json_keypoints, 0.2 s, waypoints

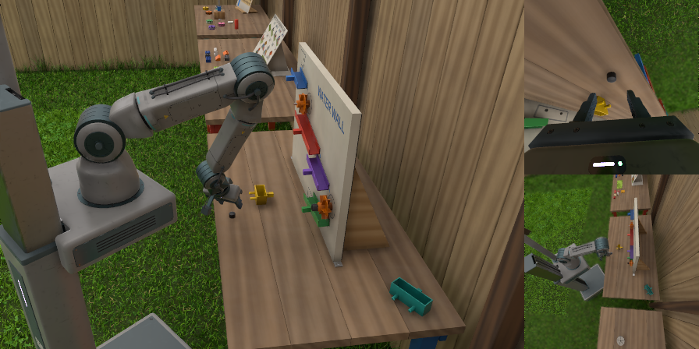R 461 -5 68, 53 22 -82, -39 92 0, 56. Base. Camera -401 -986 967, 61 60 -52, 71 -71 2
{"arm": {"points": [396.6, -32.4, 165.6, 475.5, -40.1, 67.9, 445.8, 29.3, 67.6]}, "base": [0.0, 0.0, 0.000]}

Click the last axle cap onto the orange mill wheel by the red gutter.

{"arm": {"points": [403.1, -28.4, 141.4, 482.2, -36.4, 43.9, 452.5, 33.0, 43.3]}, "base": [-0.1, 0.0, 0.000]}
